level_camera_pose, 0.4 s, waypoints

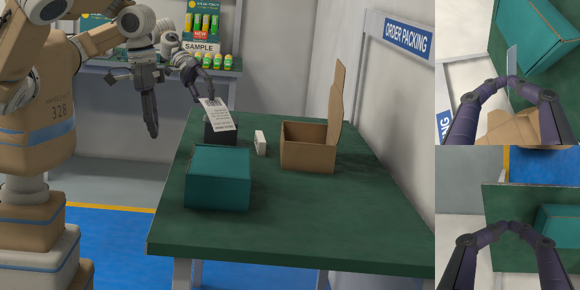R -110 350 1386, 21 98 -1, 4 0 100, 0, tips 0 -6 145, 0 7 146. L 6 354 1826, 53 50 -68, -31 86 40, 0, tips 0 7 145, 0 -5 146. Base. Camera 1347, 2 26 97, 100 -8 0
R473587596521598499504500600000t500500500i500500500 L501588706553550432469586540000t500500500i500500500 B500500500

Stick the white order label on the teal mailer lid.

R476588600522598502494499600000t500502499i500497498 L503589702547551428473586543000t500491496i500514493
